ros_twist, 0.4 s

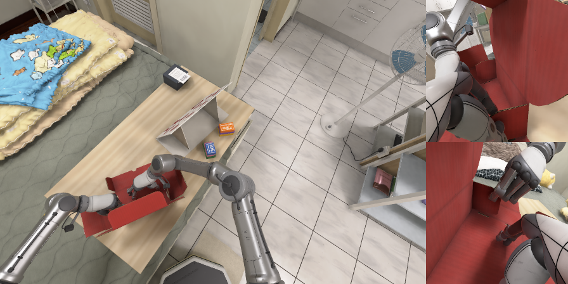R 666 -28 130, -17 6 -98, 17 98 3, 104, tips 9 -8 133, 26 112 135, 7 114 135, -11 44 71. L 623 103 168, -32 -13 -94, 1 99 -14, 0, tips 18 -44 122, 20 -57 124, 7 -48 68, -12 -46 60. Base. Camera 397 -134 1140, 33 -28 -90, -45 -88 11

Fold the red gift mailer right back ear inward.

right_twist: {linear: {x: -0.001, y: 0.001, z: 0.000}, angular: {x: 0.00, y: 0.00, z: 0.00}}
right_gripper: {position: 0.090}
right_thumb: {thumb_x: 0.000, thumb_y: 0.000, thumb_z: 0.000}
right_index: {index_x: 0.000, index_y: 0.000, index_z: 0.000}
right_middle: {middle_x: -0.001, middle_y: -0.003, middle_z: -0.001}
right_ring: {ring_x: 0.000, ring_y: 0.000, ring_z: 0.000}
left_twist: {linear: {x: -0.091, y: 0.001, z: 0.027}, angular: {x: 0.00, y: -0.40, z: 0.06}}
left_gripper: {position: 0.000}
left_thumb: {thumb_x: 0.003, thumb_y: 0.000, thumb_z: 0.000}
left_index: {index_x: 0.000, index_y: 0.000, index_z: 0.000}
left_middle: {middle_x: 0.000, middle_y: 0.000, middle_z: 0.000}
left_ring: {ring_x: 0.000, ring_y: 0.000, ring_z: 0.000}
cmd_vel: {linear: {x: 0.000, y: 0.000}, angular: {z: 0.000}}
